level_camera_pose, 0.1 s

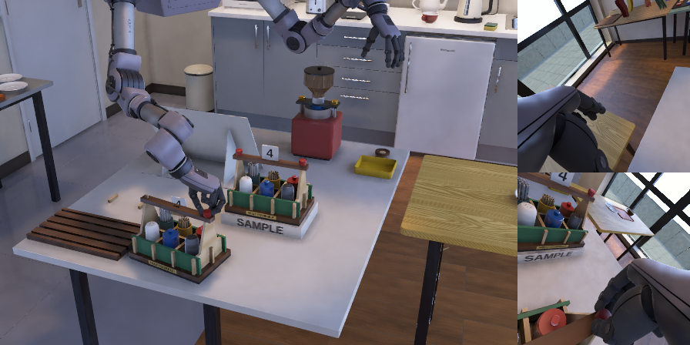R -146 779 1351, 0 100 -2, 99 0 15, 12, tips 15 33 124, 21 57 124, 5 63 125, -12 43 55, -28 40 51. L 373 489 1795, -18 98 -5, -59 -7 81, 96, tips 15 12 123, 26 -105 124, 5 -106 125, -16 -106 122, -40 -102 103. Base. Camera 966, 0 44 90, 100 1 0
R463695588500600498599500515012t500500500i500500500m500500500r500500500l500500500 L593622699482598495441493581096t500500500i500500500m500500500r500500500l500500500 B500500500

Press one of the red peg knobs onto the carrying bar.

R463694588500600498599500515000t504528488i499489495m500484493r500499501l500499501
